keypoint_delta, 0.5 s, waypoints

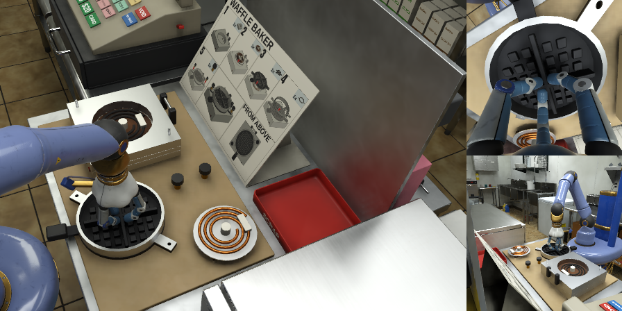R -172 896 606, -1 100 4, 46 -3 89, 14, tips 0 -11 142, 16 5 145, -16 5 144. Base. Camera 938, 6 74 67, 100 -8 0

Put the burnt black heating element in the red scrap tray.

R480439554503510486547481571t500473503i518514502m481515502 B500500500
